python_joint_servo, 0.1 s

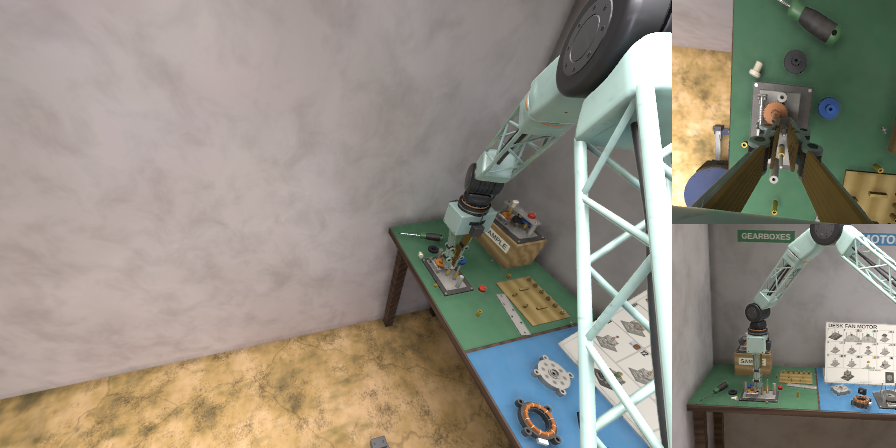R joints -17 50 93 0 37 -26, 838 244 885, 0 0 -100, 68 -74 0, 13. Torso joints 158. Camera 52 255 1598, 66 41 -63, 53 -85 0
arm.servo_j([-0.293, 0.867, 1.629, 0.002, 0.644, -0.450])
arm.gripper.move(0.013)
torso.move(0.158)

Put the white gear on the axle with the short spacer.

arm.servo_j([-0.293, 0.868, 1.629, 0.002, 0.642, -0.450])
arm.gripper.move(0.023)
